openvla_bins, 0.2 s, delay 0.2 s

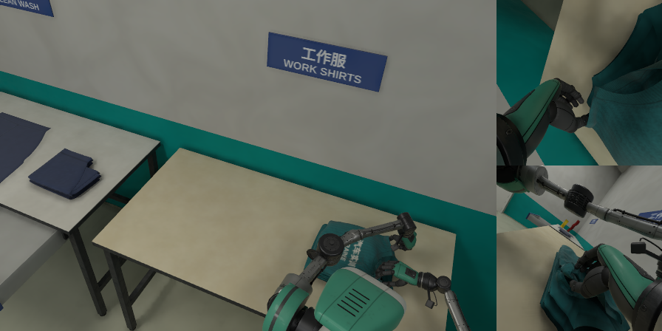R 521 446 1690, -59 40 70, -67 -73 -15, 26, tips 15 27 125, 21 67 125, 4 67 125, -12 67 121, -28 70 109. L 626 327 1848, -28 17 94, -79 -60 -13, 25, tips 15 -27 124, 21 -67 125, 4 -67 125, -12 -67 122, -27 -69 109. Base. Camera 2336, 2 -76 -65

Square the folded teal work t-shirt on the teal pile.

138 131 124 125 130 126 68 128 128 128 128 128 128 128 128 128 128 128 128 128 128 128 134 132 123 127 130 125 69 128 128 128 128 128 128 128 128 128 128 128 128 128 128 128 128 128 128
